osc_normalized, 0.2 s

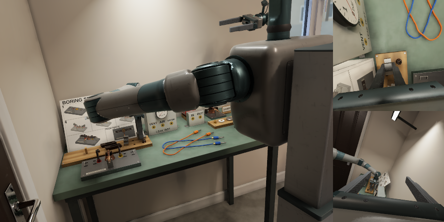R 550 -246 562, 34 94 -7, 91 -30 28, 128. L 669 274 44, 0 0 -100, -99 13 0, 25. Base. Camera -408 618 546, 85 -41 -32, -46 -88 -10

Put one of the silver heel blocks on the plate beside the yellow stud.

[0.000, 0.000, 0.000, 0.000, 0.000, 0.000, -1.00, -0.005, -0.002, 0.070, 0.000, 0.000, 0.000, 1.00, 0.000, 0.000, 0.000]
